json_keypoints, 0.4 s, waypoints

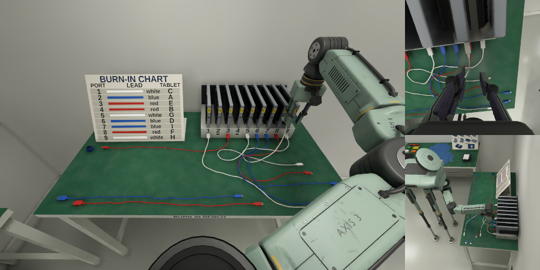R 733 -352 968, 1 -1 -100, -14 -99 1, 29. Base. Head 0 43. Camera 239 0 1352, 73 0 -69, 0 -100 0
{"arm": {"points": [731.8, -350.5, 1088.4, 735.9, -327.4, 968.2, 729.2, -375.8, 968.6]}, "base": [0.0, 0.0, 0.000], "head": [0.002, 0.759]}

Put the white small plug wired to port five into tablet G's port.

{"arm": {"points": [640.0, -364.4, 1077.9, 653.9, -345.2, 957.8, 625.5, -385.0, 958.1]}, "base": [0.2, -0.1, 0.000]}
